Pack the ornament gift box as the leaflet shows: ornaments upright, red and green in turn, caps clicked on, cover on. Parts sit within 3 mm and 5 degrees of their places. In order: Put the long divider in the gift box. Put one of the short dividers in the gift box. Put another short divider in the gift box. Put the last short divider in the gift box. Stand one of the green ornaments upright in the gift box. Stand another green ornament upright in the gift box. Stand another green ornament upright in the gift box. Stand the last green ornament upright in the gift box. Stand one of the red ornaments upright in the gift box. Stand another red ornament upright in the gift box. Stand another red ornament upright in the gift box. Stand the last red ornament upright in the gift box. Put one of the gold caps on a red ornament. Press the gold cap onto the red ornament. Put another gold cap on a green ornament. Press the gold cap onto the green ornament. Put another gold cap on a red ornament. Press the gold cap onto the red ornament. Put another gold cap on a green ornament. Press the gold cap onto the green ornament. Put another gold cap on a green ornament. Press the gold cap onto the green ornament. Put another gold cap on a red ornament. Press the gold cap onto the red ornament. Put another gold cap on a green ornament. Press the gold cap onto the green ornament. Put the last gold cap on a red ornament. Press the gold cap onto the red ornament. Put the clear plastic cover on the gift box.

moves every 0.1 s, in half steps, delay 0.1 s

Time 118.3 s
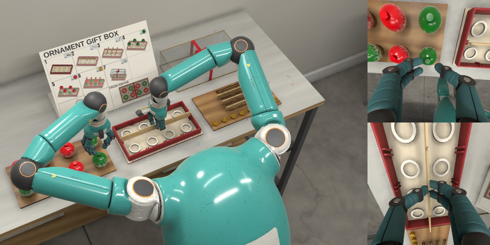C552 R492875539496599510451490587000t500492644i512506646m488506646e561793558 L443859501497600500588503547023t500521645i512481647m488481647e405806439

R500518500
R500518500
R500516500
R500512500
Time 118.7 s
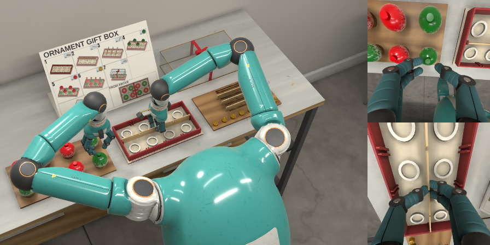C552 R492879539495599509451490587000t500492644i512506646m488506646e561796560 L443859501497600500588503547023t500521645i512481647m488481647e405806439

hold
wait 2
Rt500512494i500490495m500490495
Rt500501500i500499500m500499500
Rt500498500i500501500m500501500
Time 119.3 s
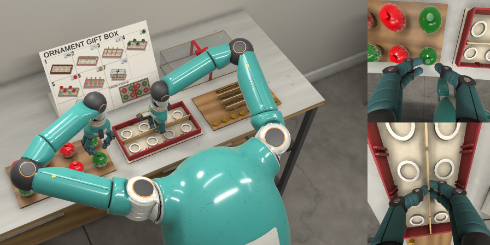C552 R492880539495599509451490587000t500492644i512507646m488507646e561796560 L443859501497600500588503547023t500521645i512481647m488481647e405806439

Rt500497500i500502500m500503500
Rt500497500i500503500m500504500
R500502500t500497500i500504500
Rm500503500
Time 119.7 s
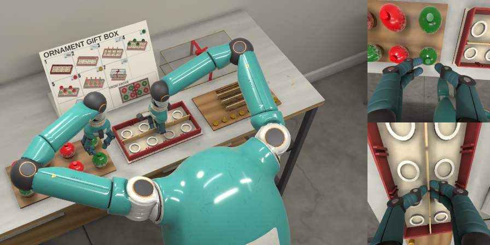C552 R492880539495599509451490587004t500489645i512509646m488510646e561796560 L443859501497600500588503547023t500521645i512481647m488481647e405806439

Rt500498500i500504500m500504500
Rt500498500
hold
R500490500t500498501
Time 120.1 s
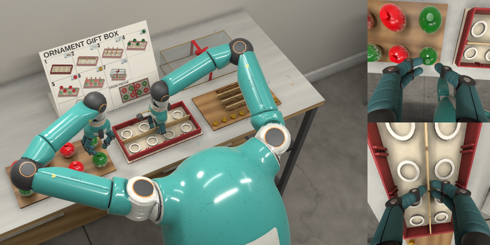C552 R492880539495599509451490587010t500486645i512513646m488514646e561797560 L443859501497600500588503547023t500521645i512481647m488481647e405806439

R500474500i500501500
R511462508
R532462521e544476503
R557472537e568482509
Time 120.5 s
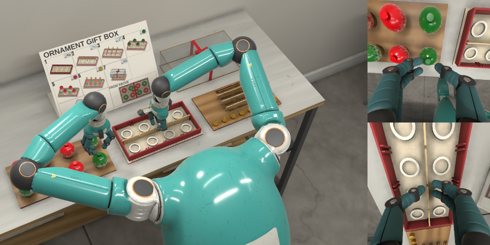C552 R495873541495599509451490587013t500484646i512514646m488514646e566793560 L443859501497600500588503547023t500521645i512481647m488481647e405806439

R578484553e590494514
R590492562e604500513
R593496563
R593500563
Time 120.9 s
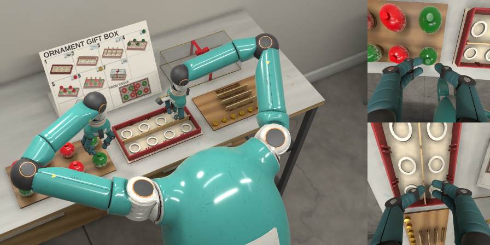C552 R514871553495599509451489587013t500484646i512514646m488514646e588793562 L443859501497600500588503547023t500521645i512481647m488481647e405806439

R593502563499502497500
R593504564e598512487
R593504564e595512480
R591502563e590516476
